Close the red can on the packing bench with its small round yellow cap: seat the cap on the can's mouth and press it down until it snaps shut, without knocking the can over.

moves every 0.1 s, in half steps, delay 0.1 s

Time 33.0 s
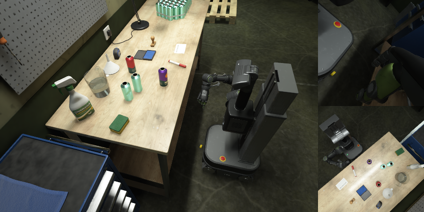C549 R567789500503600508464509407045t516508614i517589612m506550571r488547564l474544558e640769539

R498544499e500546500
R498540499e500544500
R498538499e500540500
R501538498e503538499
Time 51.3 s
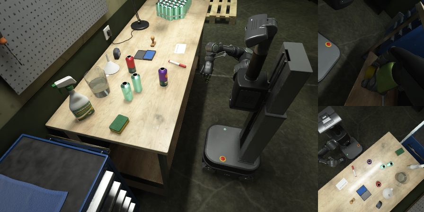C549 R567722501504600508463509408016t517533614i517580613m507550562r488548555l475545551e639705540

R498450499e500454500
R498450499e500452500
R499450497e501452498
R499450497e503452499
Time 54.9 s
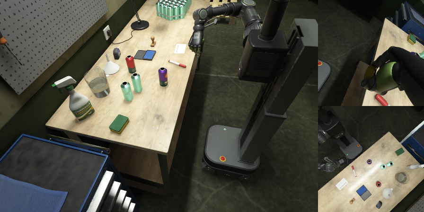C549 R545666496519598498456506410016t517533614i517580613m507550562r488548555l474546551e619626545

R412512485479518474500
R412516485479518474500
R413520486479516477500
R415526487481516478500
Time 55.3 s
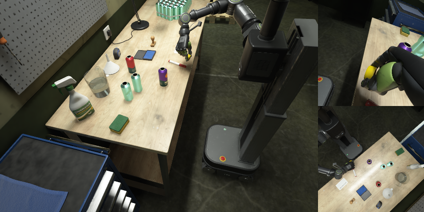C549 R528669493536592482448504415016t517533614i517580613m507550562r488548555l474546551e599617541

R418534486480514480500
R425542486482512483500
R432552486484510487500
R447556489
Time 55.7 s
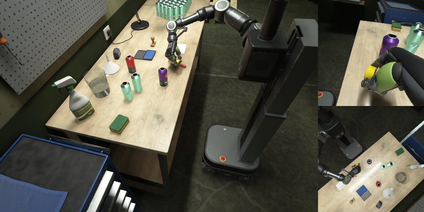C549 R512676490546583468441501419016t517533614i517580613m507550562r488548555l474546551e580621533

R465556491495504497500
R482546495
R492538497
R497526498
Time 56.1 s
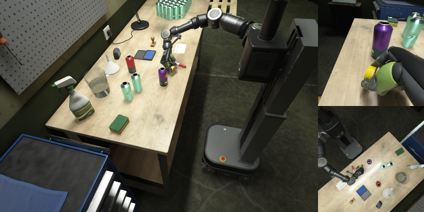C549 R505686489547580464439500421016t517533614i517580613m507550562r488548555l474546551e571628527

R499516497502500501500
hold
hold
hold
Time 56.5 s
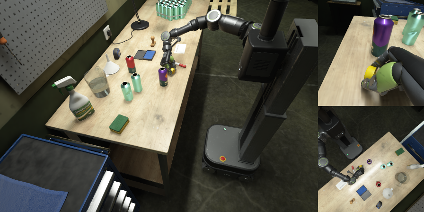C549 R505689489547581464439500421016t517533614i517580613m507550562r488548555l474546551e570631526

hold
R501498498
Rt500511497i500495500
R501504498i500496500
R502508497t501510497
R501510498i500497500
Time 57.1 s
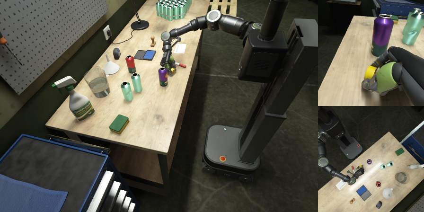C549 R505690489547581464439500421016t516533614i517580613m507550562r488548555l474546551e570631526

R499510497t502509497
R497508501
R495508504i500498500
R491508506t500509498
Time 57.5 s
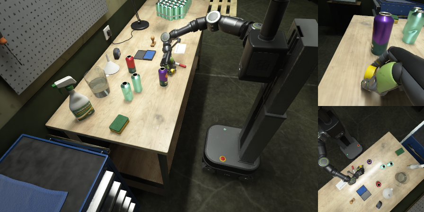C549 R505691489547581464439500421016t518533614i517581613m507550562r488548555l474546551e569632525

R490508508
R490506508t499508498r500500501
R491504506m500500501l500499501
R491502506
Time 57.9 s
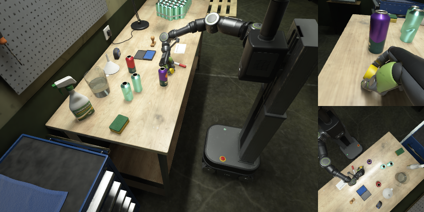C549 R503692491547581464439500421017t517533614i517581613m507550562r488548556l474546551e567633523

R492500504
R495500504
hold
hold
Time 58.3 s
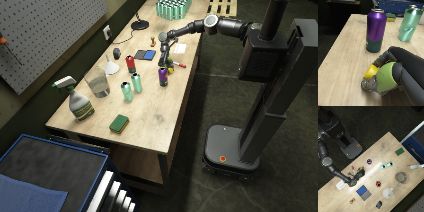C549 R501692492547581464439500421016t517533614i517581613m507550562r488548556l474545552e565635521

hold
Ri500498500
R498502499t500507498i500499500m500500501
R497502501t500506498r500500501l500500501
R495502504m500500502r500499502l500500502
R494502506t499505499i499500500m500500502
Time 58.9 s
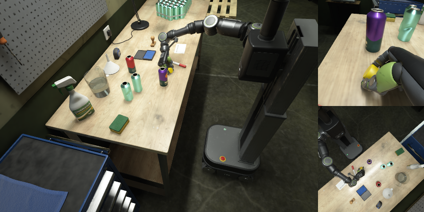C549 R501692493547581464439500421017t517533614i517581613m507550563r488548557l474545552e565635520

R491502506m500500502r500499502
R491502506m500500502l500500501
R491502506i500499500
R492502504t498503499r500500501
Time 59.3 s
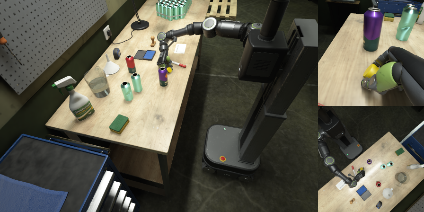C549 R499692494547581464439500421016t518534614i517583613m507550566r488546559l474545554e563638517

Rm500500501l500499501
R497502501
hold
hold
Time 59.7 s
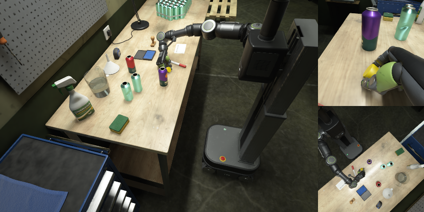C549 R498692495547581464439500421016t518534614i517583613m507550567r488546560l474544555e562639515

hold
R501500498t499501499i500499500
R501498498t500499500i500501500
hold
R501496498t500499500i500502500
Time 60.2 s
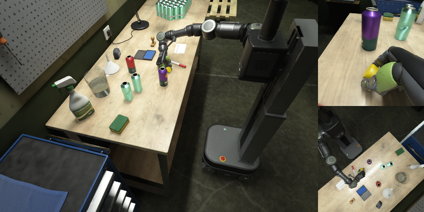C549 R498692495547581464439500421017t518533614i517583613m507550567r488546560l474544555e562639515

Rt500498500i500503500
R502494497t500496500i500504499
R502492497t499486500i500508499m500500502r500500502l500500501
R501492498t499479500i500512497r500500503l500500502
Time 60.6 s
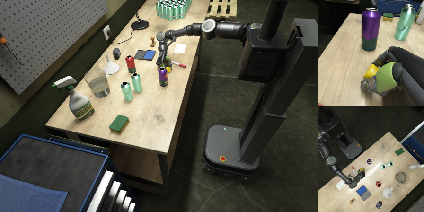C549 R498692495547581464439500421020t518531614i517585613m507550567r488546560l474544555e562639515

R501490498502500504500t499481500m500500503l500500502
R502488497506500509500i500506498r500500502l500500502
R502486497510498514500i500502499m500500502
R505486496513498516500i500501500
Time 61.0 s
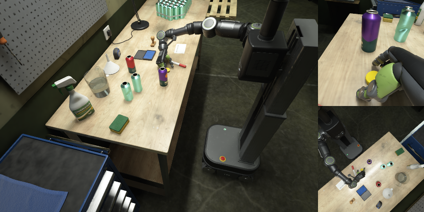C549 R498690495545582466439500421044t517511614i517593611m507550570r488546563l474544557e563636518

R504486493516498520500i499500500e534464539
R504486493516498523500i500499500
R503486495518498524500i500499500
R505486496519498525500
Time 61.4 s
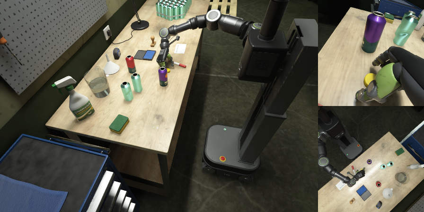C549 R498688495534590475440500420046t517509614i517592611m507550571r488546563l474544558e569629525

R506486494520498528500
R507486493520496528500
R507486493520496528500
R507486493521496530500
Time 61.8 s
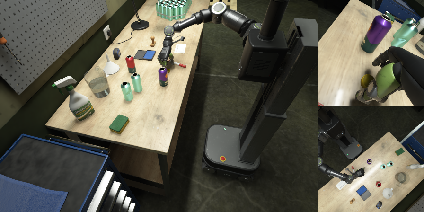C549 R499686494517598488442500419045t517509614i517591611m507550571r488546563l474544558e576622530

R508488491522496532500
R508488491522496532500
R508490491522498532500
R510490492521498533500
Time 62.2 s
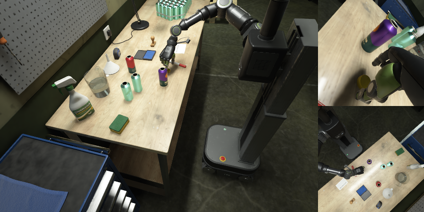C549 R499684494497600503444501417045t517509614i517591611m507550571r488546563l474544558e583615534

R511490491521496533500
R512492489521496533500
R510496488522496532500
R510498485521496530500
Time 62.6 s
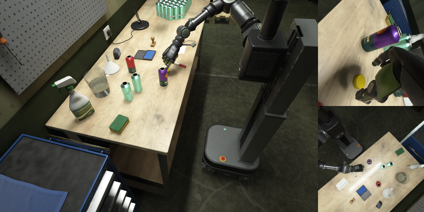C549 R500682493474595517445500416045t517509614i517591611m507550571r488546563l474544558e590609534

R508500484517496525500
R511502483513496520500
R509504489511498519500e466402355
R509504494513498523500e462422336
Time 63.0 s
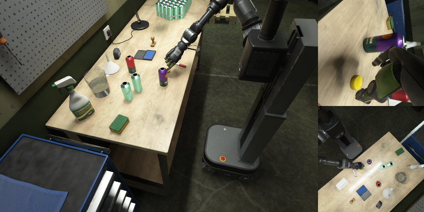C549 R502682490457586527448500415045t517509614i517591611m507550571r488546563l474544558e589593522

R505504496516498527500e465458354
R505506496517498528500
R505510496516498527500
R505512496515498524500
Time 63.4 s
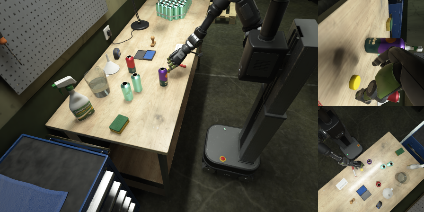C549 R503683490443574534449500414045t517509614i517591611m507550571r488546563l474544558e582583494

R506514494514498522500
R503512495511498519500
R502510497509498516500e481514492
R501506498507500512500e487510508
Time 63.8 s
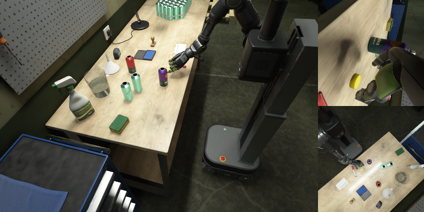C549 R504685489432561540450500413045t517509614i517591611m507550571r488546563l474544558e577585484

R501504498504500508500
Re496504509
R502500497
hold
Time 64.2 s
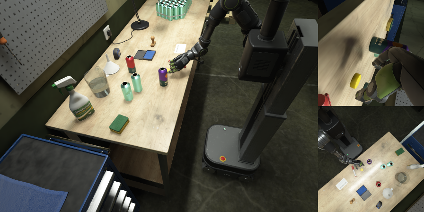C549 R503686489428556541450500413045t517509614i517591611m507550571r488546563l474544558e575587485

R501500498
hold
hold
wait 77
R493506503t500502500
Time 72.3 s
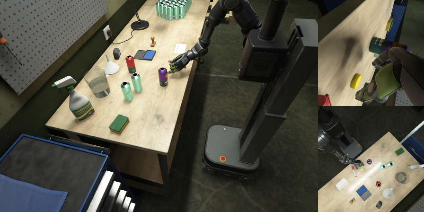C549 R504686489428556541450500413045t517509614i517591611m507550571r488546563l474544558e575587486

R486516507
R477522513
R473522516
R474520514t500501500
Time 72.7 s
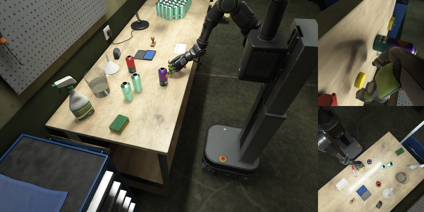C549 R500689491428556541450500413044t517510614i517591611m507550571r488546563l474544558e572589487

R479516510
R487508506t500501500i500505499
R493504503
hold
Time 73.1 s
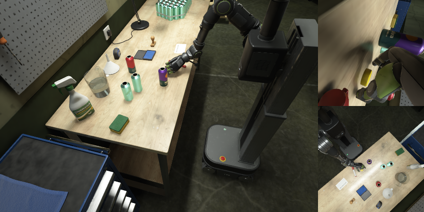C549 R496693493428556541450500413044t517511614i517594611m507550571r488546563l474544558e568593489

Rt500499500i500499501
Rt500504500i500494502m500500499r500500499l500500499
Rt500509499i500490502m500499497r500500498l501500498
Rt500498500i500501500m499500500r500500501l500500501
Rt499500500i499500500m500500501r500500501l500500501
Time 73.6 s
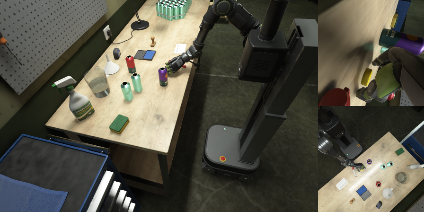C549 R496693494428556541450500413039t517514614i517590612m507550570r488546562l474544557e568594489

Rt499500500i499497500
Rt500501500i500495501
Rt500502500
Rt500503500i500497501
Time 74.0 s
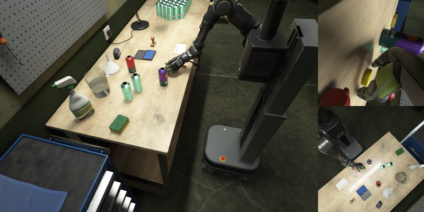C549 R496693494428556541450500413037t516515614i516587612m507550570r488546563l474544558e568594489

Rt500502500i500496501
Rt500502500
R501498498t500503500i500496501
Rt500503500i500494501
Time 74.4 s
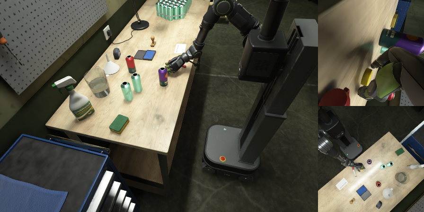C549 R496693494428556541450500413033t516517614i517582613m507550570r488546563l474544558e568594489

R502498497t500504500
Rt500505500
R501498498t500505500i501495500
Rt500505500i501494500
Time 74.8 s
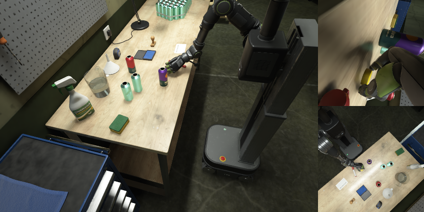C549 R496693493428556541450500413026t516521614i517575613m507550570r488546563l474544558e568593489

Rt500505500i501494500
Rt500503499i500497500
Rt501509498i501494500m500500499r500500499l500500499
Rt501514496i501489498m500500497r500500498l500500498
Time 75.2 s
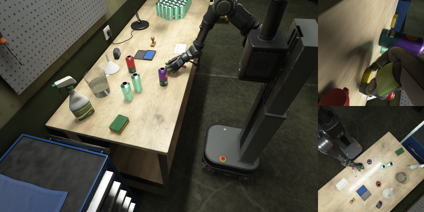C549 R496693494428556541450500413021t516523614i518572613m507550570r488546563l474544558e568593489

Ri501488498l501500498
Rt502514497i502487498m500500497r500500498l501500498
Rm500500497r500500498l501500498
Rr500500498
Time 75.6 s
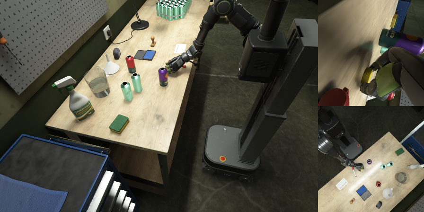C549 R496693494428556541450500413019t516525613i518571613m507550567r488546561l475544555e568593489

R501496498m500500497r500500498l500500498
R501484498
R498466499i501488498m500500498r500500498l500500498
R493442500m500500498r500500498
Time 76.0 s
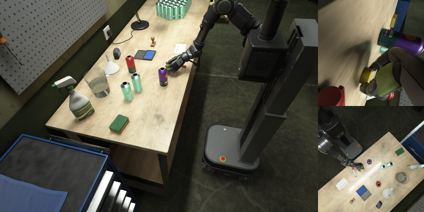C549 R496691494428556541450500413020t516524613i519571613m507550564r488546559l475544553e569593489

R486424500
R470410502m500500498r500500498
R455406503500502500500
R437410504500504500500
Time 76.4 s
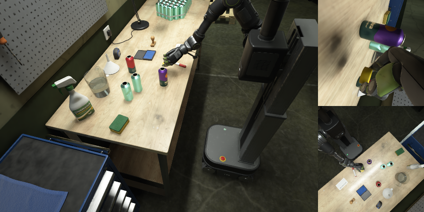C549 R492676494428556541450500413020t516524613i518571613m507550562r488546557l475544552e577585489

R425422505500508500500
R415434506500510500500
R405446506500512500500
R400460506500512500500
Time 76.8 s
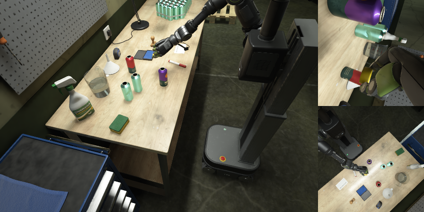C549 R477661496431556545445500416020t516524613i518571613m507550561r488546556l475544552e580583491

R395474507502512501500
R393486506502510501500
R391496505501510503500
R405504506499510502500t503514497m500501500r500501499l500501499
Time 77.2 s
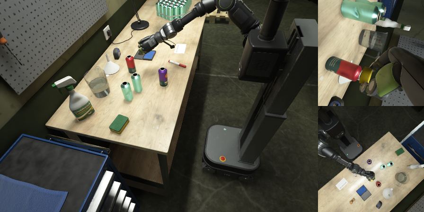C549 R456656498435556551439501421020t516524613i518571613m507550561r488546556l475544552e571592496

R418510504
R436510503501504503500
R451510506
R467508500
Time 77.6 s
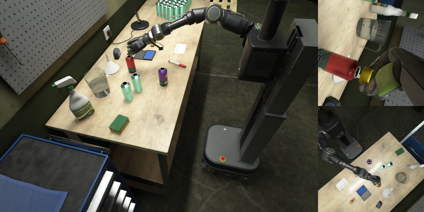C549 R440657499437556554435500424020t517524613i518571613m507551561r488547555l475545551e560611501

R479508498500500500500
hold
R498500499
hold
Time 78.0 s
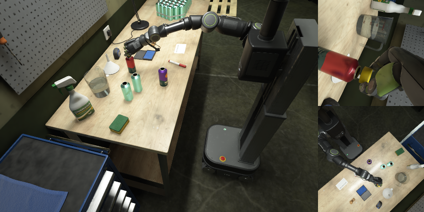C549 R436659500438556554435500424020t517524613i518571613m507551561r488547555l475545551e556621499

hold
hold
R502506497
R504510498
R504514498
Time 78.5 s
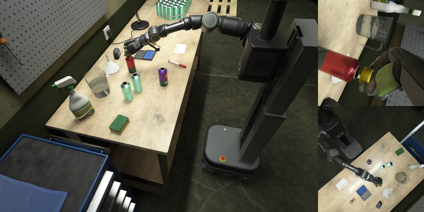C549 R436659500437556554435500424020t517524613i518571613m507551561r488547555l475545551e556621499

R501514498
R502514497
R502510497
hold
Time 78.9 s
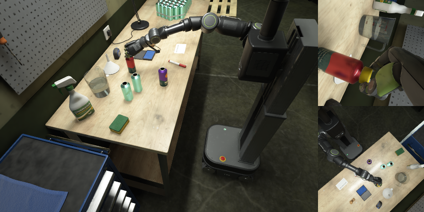C549 R436662500437556554435500424020t517524613i518571613m507551561r488547555l475545551e556622499

hold
hold
R501504498t504521494i503481496l499501500
R501506498t504526491i503476494
Rr499501500
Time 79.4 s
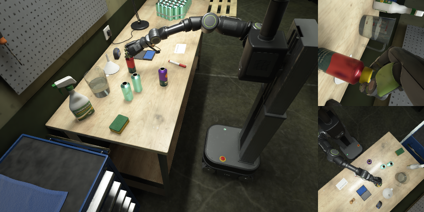C549 R436662500437556554435500424020t516525613i518571613m507551561r488547555l474545551e556622499

R502508497t505527491i504475494
R502512497
R501516498
R501522498
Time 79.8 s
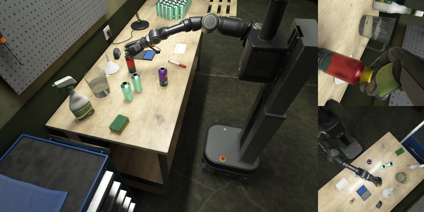C549 R436662500437555554435499424019t516525613i518570613m507551561r488548555l474546551e556622499

R501526498
R501528498
R501532498
R500536500
